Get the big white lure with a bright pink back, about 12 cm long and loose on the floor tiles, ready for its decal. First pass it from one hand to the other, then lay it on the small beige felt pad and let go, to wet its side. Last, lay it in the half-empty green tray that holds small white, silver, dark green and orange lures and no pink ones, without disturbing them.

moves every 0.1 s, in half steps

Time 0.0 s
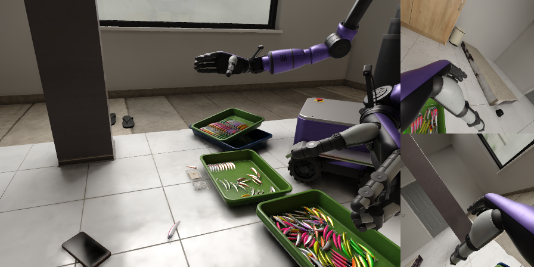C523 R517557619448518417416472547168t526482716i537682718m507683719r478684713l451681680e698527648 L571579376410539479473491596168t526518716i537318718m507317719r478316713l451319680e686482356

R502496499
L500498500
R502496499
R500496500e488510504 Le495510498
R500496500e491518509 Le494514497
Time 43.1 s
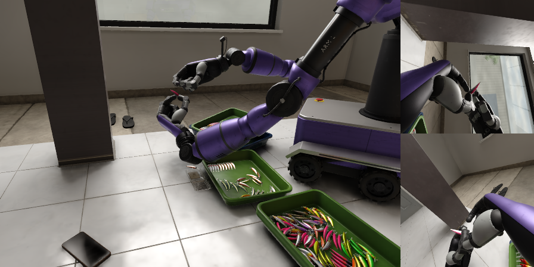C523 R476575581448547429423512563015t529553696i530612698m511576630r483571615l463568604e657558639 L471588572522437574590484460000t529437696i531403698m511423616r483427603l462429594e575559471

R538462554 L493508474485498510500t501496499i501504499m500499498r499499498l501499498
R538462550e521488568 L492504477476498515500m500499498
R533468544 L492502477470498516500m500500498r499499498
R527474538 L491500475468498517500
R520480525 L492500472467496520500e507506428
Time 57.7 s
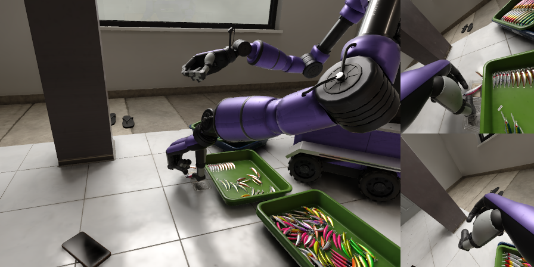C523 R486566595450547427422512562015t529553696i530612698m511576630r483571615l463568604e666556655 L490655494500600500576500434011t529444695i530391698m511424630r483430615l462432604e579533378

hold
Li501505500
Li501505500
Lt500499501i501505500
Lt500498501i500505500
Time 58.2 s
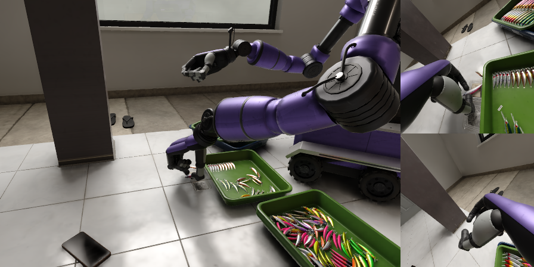C523 R486566595450547427422512562015t529553696i530612698m511576630r483571615l463568604e666556655 L490655494500600500576500434004t529441696i531397698m511424630r483430615l462432604e579533378

Lt500497500i500505500
Lt500496500i500505500
Lt500496500i501506500
Lt500496500i501506500
Lt500500499i500501499
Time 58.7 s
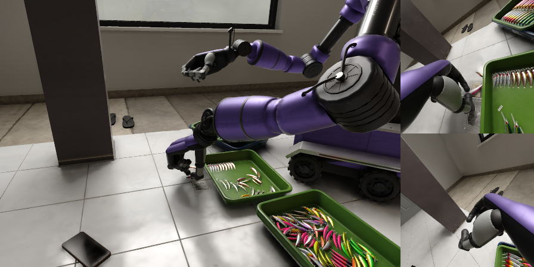C523 R486566595450547427422512562015t529553696i530612698m511576630r483571615l463568604e666556656 L490655494500600500576500434000t529437696i532403699m511424630r483430615l462432604e579533378

L502500499t500498498i500502498m500500498r500500498l501499498
Lt500498498i500502497m500501494r500500495l501499495
Lt500497499i500504498r500500495
Lm500500494r500500495l501499496
Lm500500494r500499495l501499496
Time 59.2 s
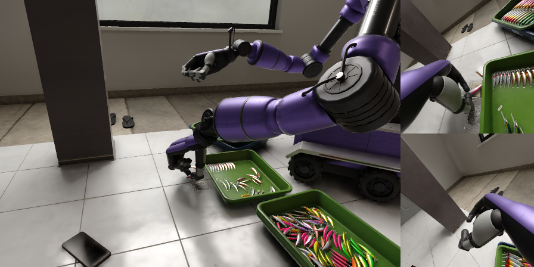C523 R486566595450547427422512562015t529553696i530612698m511576630r483571615l463568604e666556656 L490655494500600500576500434000t529437695i531404698m512424623r483429610l463430598e579533378

Lm500500494r500499495l501499496
Lm500500495r500499495l500499496
Lm500500495r499499495l500499496
Lm500499496
Lm500499496r499498497l500499498
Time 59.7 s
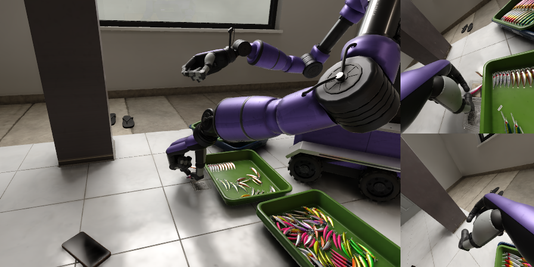C523 R486566595450547427422512562015t529553696i530612698m511576630r483571615l463568604e666556656 L490655494500600500576500434000t529437695i531404698m512423615r482428602l462429592e579533378

hold
Lm499499498r500498498
hold
hold
hold
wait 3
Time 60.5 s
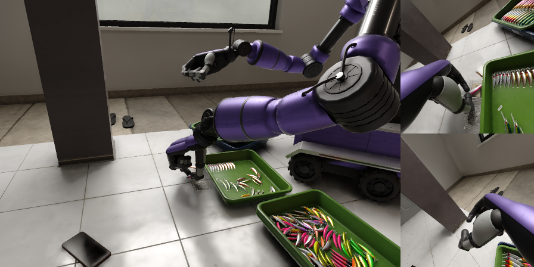C523 R486566595450547427422512562015t529553696i530612698m511576630r483571615l463568604e666556656 L490655494500600500576500434000t529437695i531404698m511422612r483426601l462428592e579533378

hold
hold
hold
hold
hold
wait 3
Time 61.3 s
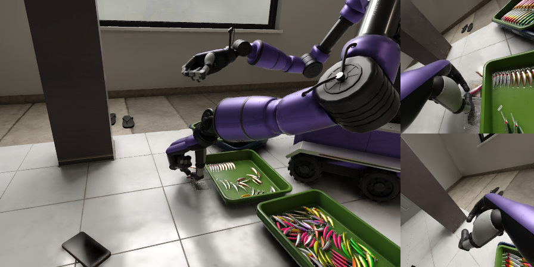C523 R486566595450547427422512562015t529553696i530612698m511576630r483571615l463568604e666556656 L490655494500600500576500434000t529437695i531404698m511422612r483426601l462428592e579533378

hold
hold
hold
hold
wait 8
L500492500
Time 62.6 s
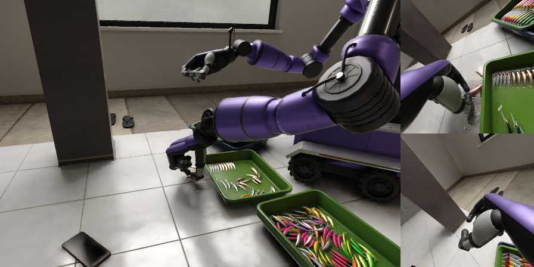C523 R486566595450547427422512562015t529553696i530612698m511576630r483571615l463568604e666556656 L490655494500600500576500434000t529437695i531404698m511422612r483426601l462428592e579533378

L500484500
L500478500
L502476499
L502468499
L501454502
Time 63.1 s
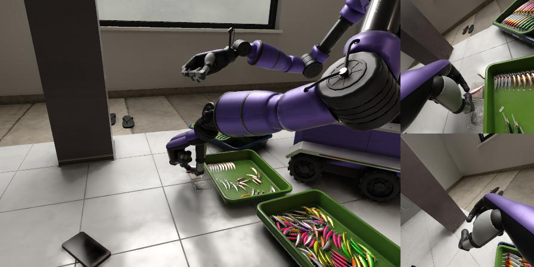C523 R486566595450547427422512562015t529553696i530612698m511576630r483571615l463568604e666556656 L490648494499600500576501435000t529437695i532405698m511422612r483426601l462428592e578531376

L500444500
L503440501
L505446502499504498500
L514458504499510498500
L530476509498514496500
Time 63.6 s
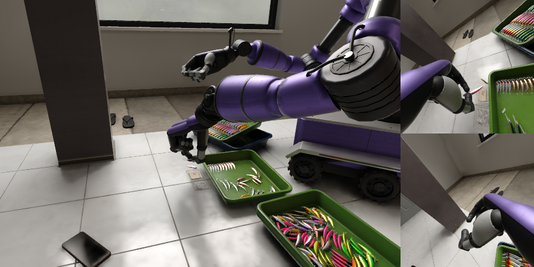C523 R486566595450547427422512562015t529553696i530612698m511576630r483571615l463568604e666556656 L492635494499600500573501431000t529437695i532405698m511422612r483426601l462428592e576524370

L549488515498516496500
L565496520498520496500
L582498522498522496500i500502499m500500501
L595496524501526497500t501496499
L603492522501528497500i501503499
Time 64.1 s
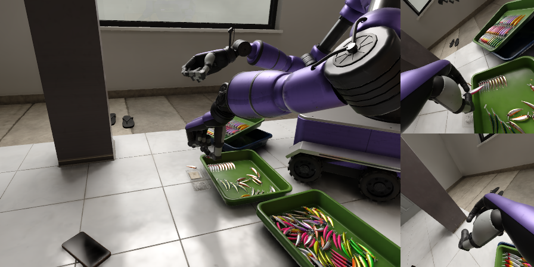C523 R486566595450547427422512562015t529553696i530612698m511576630r483571615l463568604e666556656 L513634500500600498557499418000t529436695i531404698m511422613r483426601l462428592e576520367

L602492521500528496500
L601494519500526496500
L588502516501524497500
L576514514503522496500
L554528512504520495500
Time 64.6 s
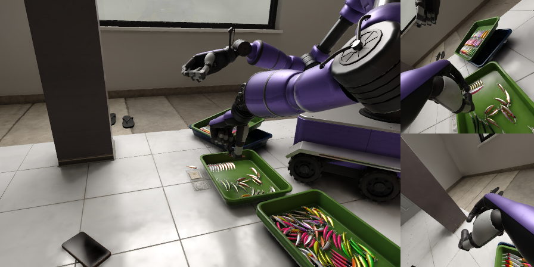C523 R486566595450547427422512562015t529553696i530612698m511576630r483571615l463568604e666556656 L537635505499600499536499407000t529436696i532404698m511422613r483426601l462428592e578518364

L533540507504516498500
L514552501503510496500
L503562501
L498560501
L502552499e499526523
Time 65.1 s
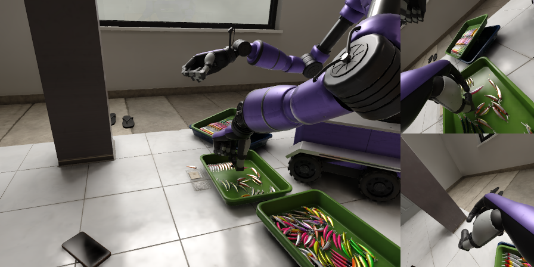C523 R486566595450547427422512562015t529553696i530612698m511576630r483571615l463568604e666556655 L540650506501600499530499405000t529436696i532404698m511422613r483426601l462428592e577523368

L497538499e500520518
L498528501e501518515
L499518498e502514512
L499510498e501512511
L500504500t500497499i500503499e500510509
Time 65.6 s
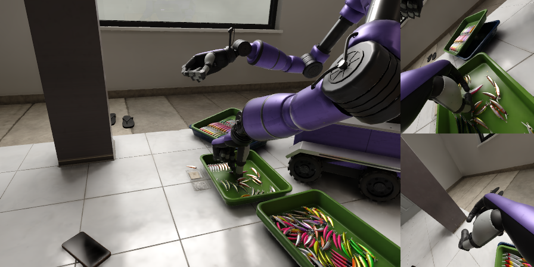C523 R486566595450547427422512562015t529553696i530612698m511576630r483571615l463568604e666556655 L539656506500600500531500405000t529436696i532404698m511422613r483426601l462428592e578526371

Lt500498499i500502499m500500502r500500501l501501501e498508508
Lm500501504r500501503l501501503
Lm500501504r500501504
Lt500499499i500502499r500500502
Lt500499500i500501500m500499499r500499499l500500499
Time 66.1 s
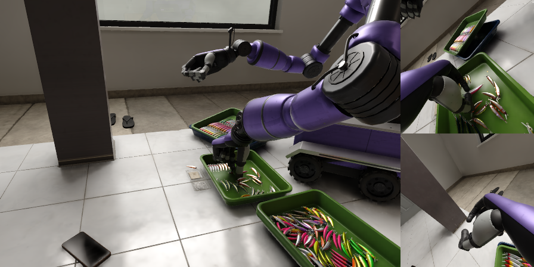C523 R486566595450547427422512562015t529553696i530612698m511576630r483571615l463568604e666556655 L539657506500600500531500405000t529436695i532404698m511423617r483427604l462429594e578526371

Lt500501500i500499500m500499497r500499497l500500498
Lt500502500i500498500
Lt500504500i500496500
Lt500507500i499491500m500501503r500501502l501500502
Lt500507500i498489499m500501509r500501503l501503504
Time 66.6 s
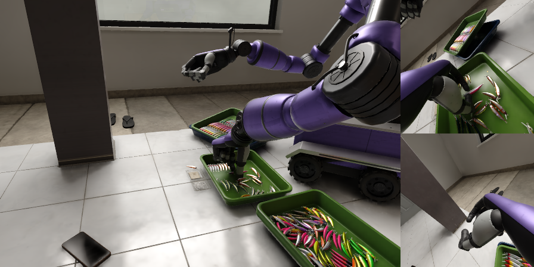C523 R486566595450547427422512562015t529553696i530612698m511576630r483571615l463568604e666556656 L539657506500600500531500405005t529441695i531397698m511423616r483427603l462429593e578526371

Lm500500508l502504505
Lt500502500i499496500m500500510r500501503l501503505
Lm500502506r500501503l501500503
Lm500501506r499501503l501500503
L500490500i500501500m500500504r499500503l501500503
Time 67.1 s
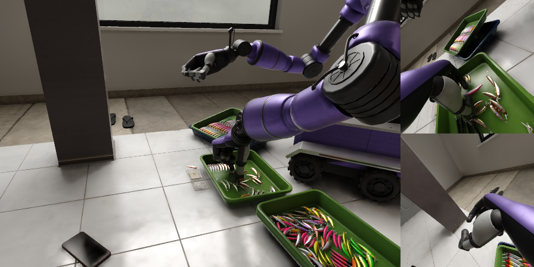C523 R486566595450547427422512562015t529553696i530612698m511576630r483571615l463568604e666556656 L539656506500600500531500405011t529445695i530390698m511425628r483429608l463433600e578526371

L500482500r500500504l501500503
L500474500l500500503
L502468499r500500504l500499502
L502454499r500500504l500499502
L502444499500500500500r500501503
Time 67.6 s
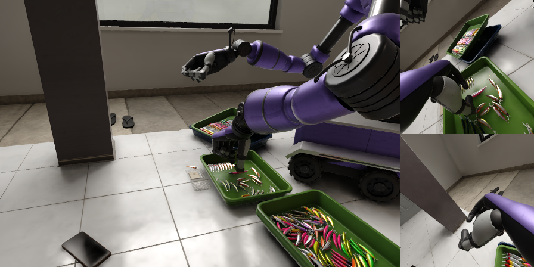C523 R486566595450546427422512562015t529553696i530612698m511576630r483571615l463568604e666557656 L539647506500600500531501405011t529445695i530391698m511425630r483429614l462432604e578523368

L504440498503500501500r500501502
L504442495505502504500
L510440493506504508500
L515434490508502511500e508464468
L527426490508500514500e518466466
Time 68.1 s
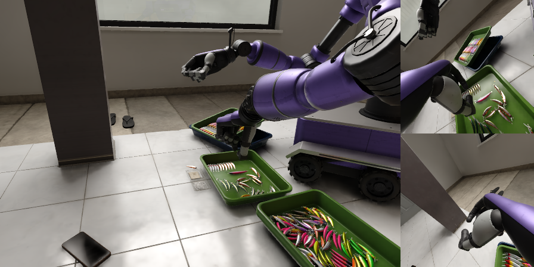C523 R486566595450546427422512561015t529553696i530612698m511576630r483571615l463568604e666556656 L541629505492599507530509405011t529445695i530391698m511425630r483430615l462432604e580513359

L538424491503498514500e531478470
L549434494498496517500e548500479
L555448498496496518500e557518488
L559458487496496518500e553510485
L563464469498496517500e536480474
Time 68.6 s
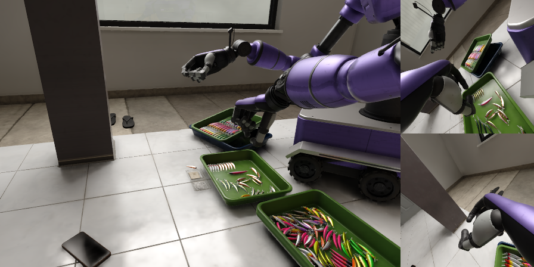C523 R486566595450547427422512561015t529553696i530612698m511576630r483571615l463568604e666556656 L552614503478597508532515406011t529445695i530391698m511424630r483430615l462432604e595509350

L557466458501498515500e514450467
L546472455504502512500e495434469
L536478461505504509500e487438475
L524484469506506506500e495454482
L517488477504504503500
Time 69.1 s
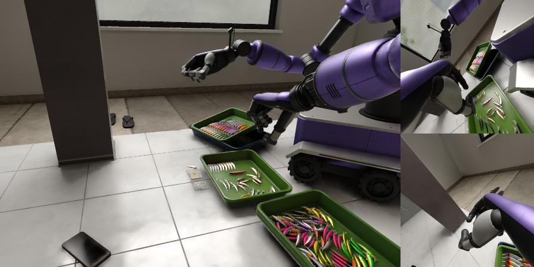C523 R486566595450546427422512561015t529553696i530612698m511576630r483571615l463568604e666556656 L563605493468593518527527408011t529445695i530391698m511424630r483430615l462432604e601492340

L512492484503502501500
L507494492501502502500
L502498495
hold
hold
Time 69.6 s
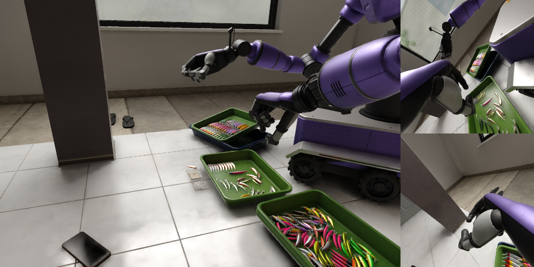C523 R486566595450547427422512562015t529553696i530612698m511576630r483571615l463568604e666557656 L564604492468593519526528408011t529445695i530391698m511424630r483430615l462432604e603489338

hold
hold
hold
L502498495
hold
hold
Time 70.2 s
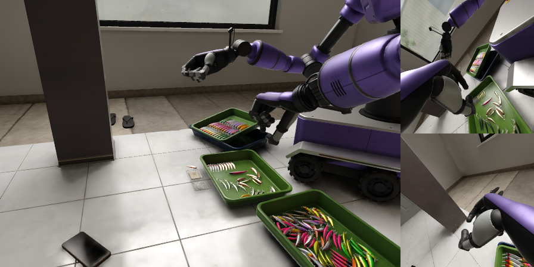C523 R486566595450547427422512562015t529553696i530612698m511576630r483571615l463568604e666557656 L564604491468593519526528408011t529445695i530391698m511424630r483430615l462432604e603488338

hold
hold
hold
hold
hold
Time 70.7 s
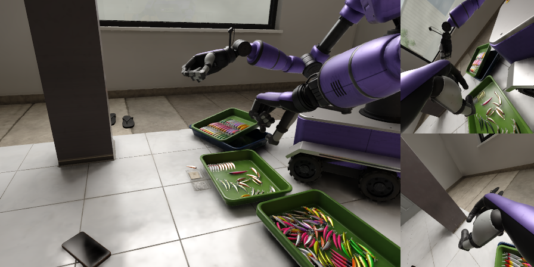C523 R486566595450547427422512562015t529553696i530612698m511576630r483571615l463568604e666557656 L564604491468593519526528408011t529445695i530391698m511424630r483430615l462432604e603488338

hold
hold
hold
hold
hold
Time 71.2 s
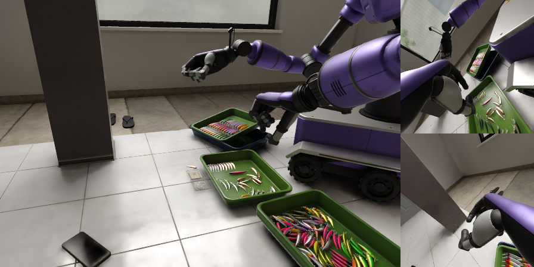C523 R486566595450547427422512562015t529553696i530612698m511576630r483571615l463568604e666557656 L564604491468593519526528408011t529445695i530391698m511424630r483430615l462432604e603488338

done
